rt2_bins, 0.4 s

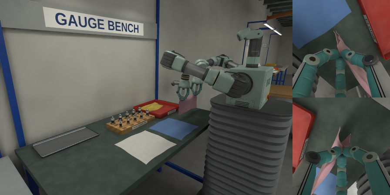R 434 -154 1026, 11 -1 -99, -99 3 -11, 4, tips 0 -9 147, 8 7 147, -9 6 147. L 439 52 1025, 11 -1 -99, 99 -3 11, 5, tips 0 9 147, 9 -8 147, -9 -7 147. Base. Camera -192 1156 1372, 64 -72 -26, -75 -67 0

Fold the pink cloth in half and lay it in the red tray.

0 161 153 113 128 126 131 255 128 128 128 128 128 128 128 128 128 159 153 113 127 123 131 255 128 128 128 128 128 128 128 128 128 128 128 128
